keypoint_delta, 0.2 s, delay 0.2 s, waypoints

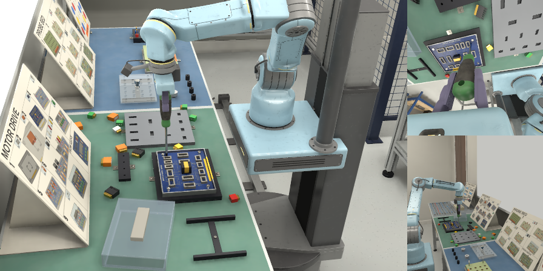R -80 659 1183, 4 100 -1, -16 1 99, 31. Base. Camera 852, 2 54 84, 100 -4 0

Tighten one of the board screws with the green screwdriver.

R498493499499500532503499470 B500500500
